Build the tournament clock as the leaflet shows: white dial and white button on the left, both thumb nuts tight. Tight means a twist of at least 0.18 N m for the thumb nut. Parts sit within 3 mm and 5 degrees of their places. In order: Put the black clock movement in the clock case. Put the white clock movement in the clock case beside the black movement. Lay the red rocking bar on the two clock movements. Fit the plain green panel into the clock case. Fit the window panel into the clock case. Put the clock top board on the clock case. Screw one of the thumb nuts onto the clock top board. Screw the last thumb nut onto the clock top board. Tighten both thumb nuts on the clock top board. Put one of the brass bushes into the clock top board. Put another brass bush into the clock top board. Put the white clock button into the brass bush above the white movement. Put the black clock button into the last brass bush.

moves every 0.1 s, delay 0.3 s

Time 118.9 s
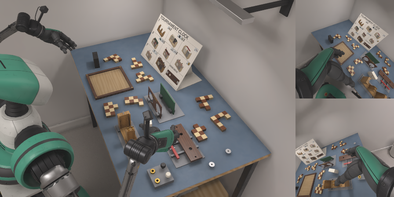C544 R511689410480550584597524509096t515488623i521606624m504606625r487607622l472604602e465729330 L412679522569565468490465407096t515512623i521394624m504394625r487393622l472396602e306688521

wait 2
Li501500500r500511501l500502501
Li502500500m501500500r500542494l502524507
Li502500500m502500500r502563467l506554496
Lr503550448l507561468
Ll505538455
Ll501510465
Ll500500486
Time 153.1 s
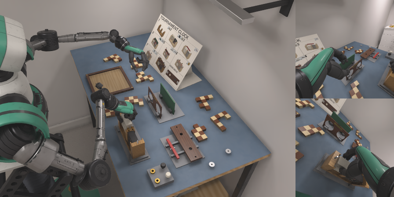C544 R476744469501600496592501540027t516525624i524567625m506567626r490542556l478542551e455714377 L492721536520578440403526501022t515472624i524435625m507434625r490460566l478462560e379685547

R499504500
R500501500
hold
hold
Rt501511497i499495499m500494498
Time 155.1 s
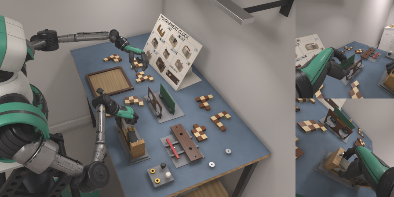C544 R476751469501600496592501540047t516516625i524577625m507578626r490540564l478540558e454715376 L492721536520578440403526501022t515472624i524435625m507434625r490460566l478462560e379685547

R500495500
R499488500l500499501
R499483501
R500481501
R503479499
R510475496
R521477491
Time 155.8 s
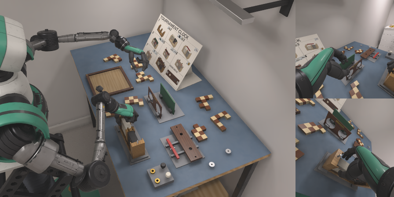C544 R476747470501600496592501540046t516516625i524577625m507578626r490540566l479539560e455715377 L492721536520578440403526501022t515472624i524435625m507434625r490460566l478462560e379685547

R534486485
R543492480501501501500
R545494477e509488478
R545496476501500500500
R544499476502500499500
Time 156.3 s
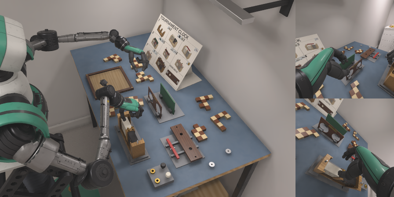C544 R484736466501600496592501540047t516516625i524577625m507578626r490540566l479539560e458711375 L492721536520578440403526501022t515472624i524435625m507434625r490460566l478462560e379685547

R542505475
R540513474501501500500
R539519474
R537521474501500500500
R536520474
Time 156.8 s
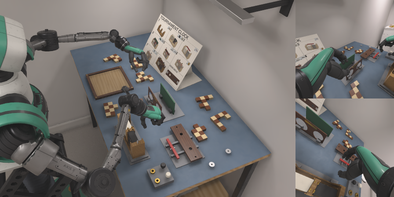C544 R508736454500600498592500539047t516516625i524577625m507578626r490540566l479539560e461706364 L492721536520578440403526501022t515472624i524435625m507434625r490460566l478462560e379685547

R533520474501501499500
R528517477
R521512483e501496494
R512507490501500500500
R505502496
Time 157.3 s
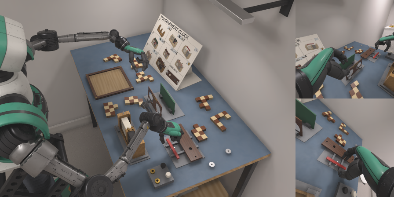C544 R528747440500600499592501538046t516516625i524577625m507578626r490540566l479539560e460704358 L492721536520578440403526501022t515472624i524435625m507434625r490460566l478462560e379685547

R501500499
hold
hold
hold
R499504501t499506500i500494500m500494500
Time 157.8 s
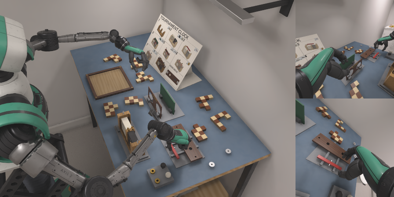C544 R534750435500600500592500538046t516516625i524577625m507578626r490540566l479539560e461703356 L492721536520578440403526501022t515472624i524435625m507434625r490460566l478462560e379685547

R499507502t499512500i500489500m500488500
R500509502500499500500t500504499i499498500m500497499
R500509502t501511498i499495499m499494498r500500498l500501498
R499510501t500503500i500496500m500496500r500500501l500501500
R499511501m500496500r500500501
R500513501t500499500i500499500m500500501r500500501
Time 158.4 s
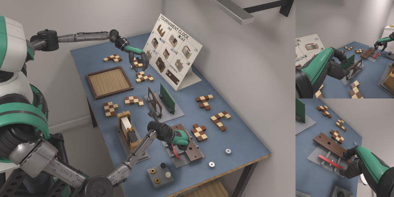C544 R534753436500600500592500539030t515524625i524569626m507569626r490540566l479539560e461704357 L492721536520578440403526501022t515472624i524435625m507434625r490460566l478462560e379685547

R500516500t501510498i499495499m500495499r500500498l501500499
R500515500t500502500i500498500m500499500r500500499l501499500
R500512500t500506499i500496499m500497499r500500498l500500499
R500506500t499495501i500502500m500502500r500500501l500500501
hold
